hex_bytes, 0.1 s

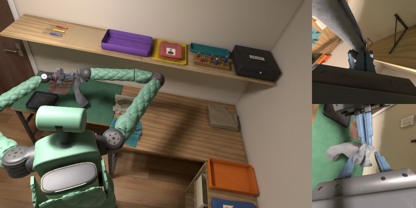R -456 1137 1272, -50 66 56, -30 -74 60, 57. L -500 1136 1274, 89 13 44, -10 -87 47, 4. Base. Camera 1547, 11 73 68, 99 -15 0

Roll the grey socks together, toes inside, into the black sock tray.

8008008008008008007A6800800800800800800FC6800800800
